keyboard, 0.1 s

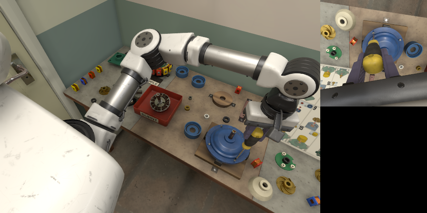R 274 467 270, -1 100 0, -98 -1 19, 30. Base. Camera 1499, 0 77 63, 100 1 0

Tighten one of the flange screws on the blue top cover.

> a1 q12 x10
